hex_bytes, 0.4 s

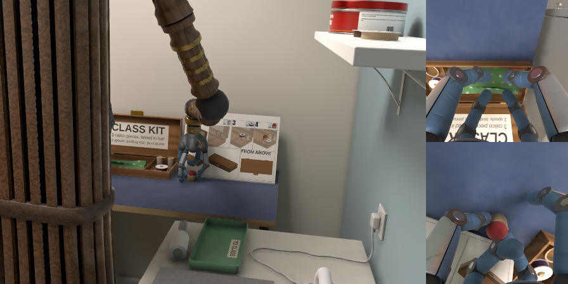R -60 642 1903, 0 100 0, -88 0 48, 35, tips 0 -27 180, 80 0 179, 0 27 181, 26 0 113. L -459 494 1906, 2 99 13, -81 10 -58, 34, tips 0 27 179, 27 0 179, 0 -27 179, -27 0 179. Base. Camera 673, 1 25 97, 100 -4 0

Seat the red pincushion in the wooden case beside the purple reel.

8008087CB800800800E6780085E7D38008008007FF7DB7E0800800800800800800800800800D33800800800800800800800800800800800800800800800
